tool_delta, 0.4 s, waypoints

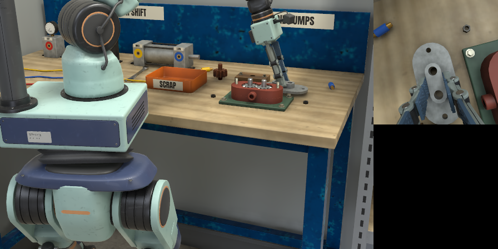R 273 446 1506, 31 94 -13, -40 1 -92, 27. Camera 487, -1 36 93, 100 2 0

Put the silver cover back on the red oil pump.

R517504446500500500473
